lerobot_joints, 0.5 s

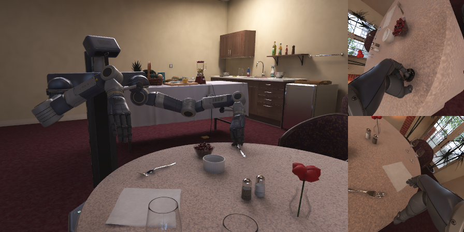R joints 4 90 -61 71 47 -98 54, 591 12 172, 0 0 -100, 100 0 0, 96, tips 15 -12 123, 21 106 124, 4 106 125, -13 107 122, -28 104 102. L joints 69 78 -48 33 82 -92 -103, 479 622 23, 18 20 -96, -55 83 7, 9, tips 15 -27 125, 21 -67 125, 6 -35 98, -12 -79 122, -27 -93 108. Torso joints 377. Camera 1445 -150 409, -90 38 -20, 39 92 -1
{"right_j1.pos": 4.3, "right_j2.pos": 90.2, "right_j3.pos": -60.8, "right_j4.pos": 70.8, "right_j5.pos": 46.6, "right_j6.pos": -97.8, "right_j7.pos": 53.6, "right_grip.pos": 100, "right_thumb_x.pos": 14.9, "right_thumb_y.pos": -12.0, "right_thumb_z.pos": 123.1, "right_index_x.pos": 21.1, "right_index_y.pos": 105.6, "right_index_z.pos": 124.2, "right_middle_x.pos": 3.9, "right_middle_y.pos": 106.3, "right_middle_z.pos": 125.3, "right_ring_x.pos": -12.6, "right_ring_y.pos": 106.7, "right_ring_z.pos": 121.6, "right_little_x.pos": -28.2, "right_little_y.pos": 104.3, "right_little_z.pos": 102.2, "left_j1.pos": 68.8, "left_j2.pos": 77.6, "left_j3.pos": -47.8, "left_j4.pos": 33.0, "left_j5.pos": 82.4, "left_j6.pos": -92.5, "left_j7.pos": -102.8, "left_grip.pos": 9, "left_thumb_x.pos": 15.4, "left_thumb_y.pos": -27.2, "left_thumb_z.pos": 124.7, "left_index_x.pos": 21.0, "left_index_y.pos": -66.7, "left_index_z.pos": 125.1, "left_middle_x.pos": 5.8, "left_middle_y.pos": -34.9, "left_middle_z.pos": 98.3, "left_ring_x.pos": -12.4, "left_ring_y.pos": -79.4, "left_ring_z.pos": 121.6, "left_little_x.pos": -27.3, "left_little_y.pos": -93.0, "left_little_z.pos": 107.8, "t1.pos": 376.7}

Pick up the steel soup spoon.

{"right_j1.pos": 4.3, "right_j2.pos": 90.2, "right_j3.pos": -60.7, "right_j4.pos": 70.9, "right_j5.pos": 46.6, "right_j6.pos": -97.9, "right_j7.pos": 53.6, "right_grip.pos": 100, "right_thumb_x.pos": 14.9, "right_thumb_y.pos": -12.0, "right_thumb_z.pos": 123.1, "right_index_x.pos": 21.1, "right_index_y.pos": 105.6, "right_index_z.pos": 124.2, "right_middle_x.pos": 3.9, "right_middle_y.pos": 106.3, "right_middle_z.pos": 125.3, "right_ring_x.pos": -12.6, "right_ring_y.pos": 106.7, "right_ring_z.pos": 121.6, "right_little_x.pos": -28.2, "right_little_y.pos": 104.3, "right_little_z.pos": 102.2, "left_j1.pos": 74.7, "left_j2.pos": 72.3, "left_j3.pos": -48.2, "left_j4.pos": 47.7, "left_j5.pos": 80.1, "left_j6.pos": -91.1, "left_j7.pos": -91.6, "left_grip.pos": 12, "left_thumb_x.pos": 15.3, "left_thumb_y.pos": -27.1, "left_thumb_z.pos": 124.7, "left_index_x.pos": 21.5, "left_index_y.pos": -70.3, "left_index_z.pos": 125.6, "left_middle_x.pos": 5.2, "left_middle_y.pos": -35.6, "left_middle_z.pos": 98.6, "left_ring_x.pos": -12.5, "left_ring_y.pos": -79.1, "left_ring_z.pos": 121.2, "left_little_x.pos": -27.2, "left_little_y.pos": -93.0, "left_little_z.pos": 108.0, "t1.pos": 376.5}
